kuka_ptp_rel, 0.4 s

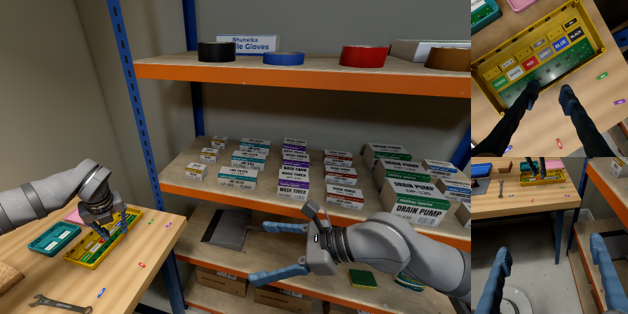R joints 32 63 -41 137 -122 53 -22, 438 -101 152, 39 75 -54, 91 -40 11, 124. L joints 79 51 -85 94 -142 98 42, 616 324 60, 25 11 -96, 45 -89 1, 32. Camera 110 -8 602, 86 -8 -50, -9 -100 0

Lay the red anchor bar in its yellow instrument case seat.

L: PTP_REL {A1 -0.52, A2 2.54, A3 -0.32, A4 6.92, A5 2.20, A6 -4.00, A7 -9.10}
